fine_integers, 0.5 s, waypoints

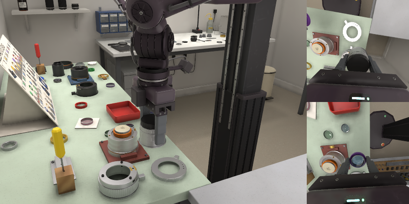R 299 74 99, 0 0 -100, -100 0 0, 49. L 389 277 157, 0 0 -100, -6 100 0, 58. Base. Camera 611 774 471, -38 -84 -40, -91 41 1
29907,7372,9903,22209,-22212,73,4923,38874,27686,15747,-928,31382,-2,5828,0,0,0

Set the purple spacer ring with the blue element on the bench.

29486,7233,2227,22210,-22205,48,4042,38898,27702,15737,-928,31388,-14,4031,-17,-15,2
